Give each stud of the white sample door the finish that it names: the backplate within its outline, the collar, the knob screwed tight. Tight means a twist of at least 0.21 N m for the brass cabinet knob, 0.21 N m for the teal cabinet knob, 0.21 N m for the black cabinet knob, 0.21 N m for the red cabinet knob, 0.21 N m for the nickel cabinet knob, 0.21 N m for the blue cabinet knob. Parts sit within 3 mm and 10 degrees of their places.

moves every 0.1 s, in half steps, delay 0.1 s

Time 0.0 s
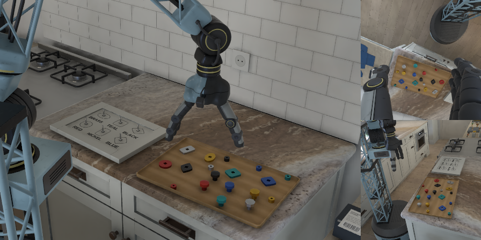C528 R521669545500600500404500529152t500408676i530590678m500590678r470590678e433530520

hold
Ri500503499r500503499
Ri500513494r500513494
Ri500520490r500520490
Ri500528482r500528482
Ri500522485r500522485
Ri500515489r500515489
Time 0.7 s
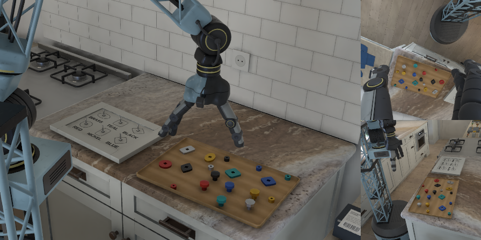C528 R521669545500600500404500529152t500407676i530617663m500590678r470617663e433530520

Ri500508494r500508494
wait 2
R501502501t500504500m500497500
R503504503500502500500t500507500m500493500
R509510508500504500500t500510500m500490500
R514516514500508500500t500511500m500489500
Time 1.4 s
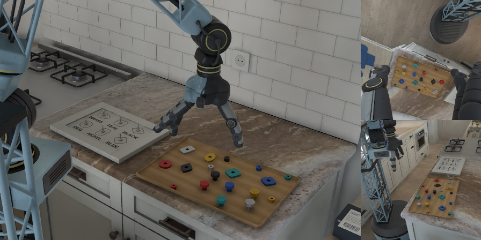C528 R521670546500600500405500530149t500412676i530624658m500585679r470624658e435530520

R521524521500512500500t500510499m500489499
R527530527501514501500t500508499m500489499
R529532531501514501500t500507499m500490499
R530532529500514500500t500506500m500490500
R530532529500516500500t500507500m500489500
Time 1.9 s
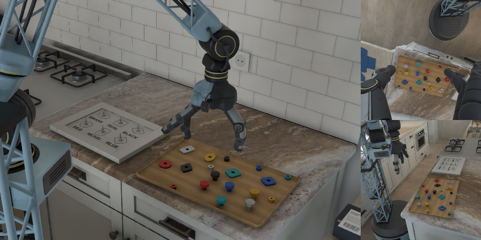C528 R527677552499600501409499540119t500425676i530624658m500568678r470624658e446534521

R530530529500516500500t500507500m500488500
R527532529500514500500t500508500m500488500
R529532528500514500500t500509500m500488500
R529532528500516500500t500509500m500488498
R530530529500516500500t500509500m500488492
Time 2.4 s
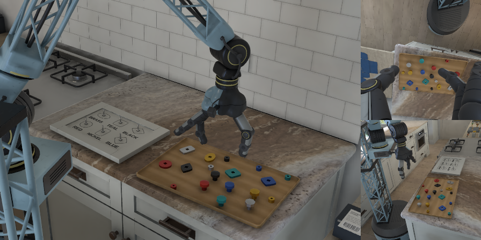C528 R535685559499600501415498553092t500435676i530624658m500551678r470624658e458540526

R529532531501514499500t500509500m500488488
R530532529501514499500t500509500m500489485
R529532528501516501500t500510500m500491489
R530532529501516501500t500510497m500497494
R529532531501514499500t500511492m500497498
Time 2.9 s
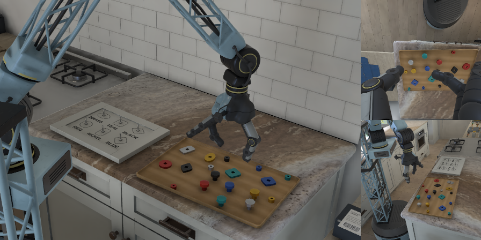C528 R543693567497600501423497564062t500448676i530624658m500533661r470624658e468547531

R529530528501514499500t500511487
R529530528500516500500t500511484
R530532529500516500500t500510488
R529532531500514500500t500507498i500499500m500491497r500499500
R529532528501514499500t500496504i500501499m500499500r500501499
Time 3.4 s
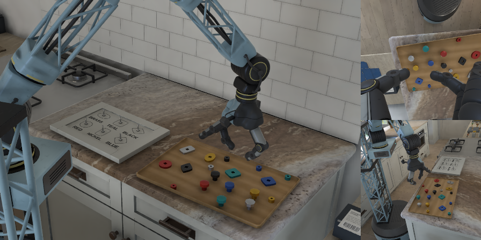C528 R550701575497600502433497574042t500465659i530624658m500531660r470624658e477555537

R529530528501516499500t500497499m500501500
R530532529501516499500t500500497
R529532531500516500500t500502498m500501500
R529532528501514501500t500507499i500499500m500489496r500499500
R529532528503514500500t500500499i500502498m500501501r500502498
